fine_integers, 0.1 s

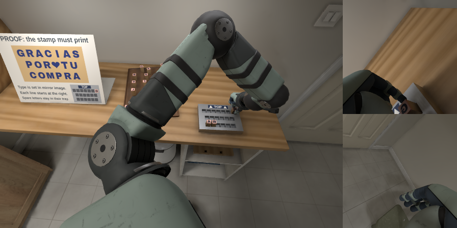R 398 -340 203, 0 0 -100, 94 -35 0, 81, tips 13 -10 103, 18 89 104, 3 90 105, -11 90 102. L 540 258 50, 0 1 -100, -58 -82 0, 12, tips 13 -22 105, 13 -56 106, 6 -37 57, -8 -35 50. Base. Head 58 54. Camera 93 61 580, 31 49 -81, 85 -53 0
39829,-34009,20261,25781,17911,8,8060,1254,-1034,10329,1774,8898,10427,331,8962,10528,-1054,8989,10218,54001,25805,4965,-29909,9474,65,1206,1266,-2185,10453,1292,-5614,10550,552,-3688,5675,-823,-3484,5046,0,0,0,10127,9493

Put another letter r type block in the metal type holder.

39821,-34017,20265,25780,17911,8,8060,1251,-1032,10330,1776,8897,10428,329,8961,10529,-1056,8988,10219,53948,25838,6611,-29907,9478,59,1276,1280,-2158,10456,1289,-5587,10546,552,-3689,5875,-823,-3407,5392,9,10,-4,10107,9490
